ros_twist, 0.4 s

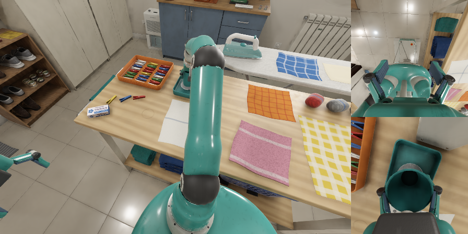R 262 -783 78, 11 -32 -94, -94 -33 0, 67. L 438 -32 268, 0 0 -100, 0 -100 0, 96. Camera 86 -70 641, 21 -57 -80, -94 -34 0

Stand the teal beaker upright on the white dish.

right_twist: {linear: {x: 0.001, y: -0.003, z: -0.040}, angular: {x: 0.00, y: 0.00, z: 0.00}}
right_gripper: {position: 0.095}
left_twist: {linear: {x: 0.000, y: 0.000, z: 0.000}, angular: {x: 0.00, y: 0.00, z: 0.00}}
left_gripper: {position: 0.096}
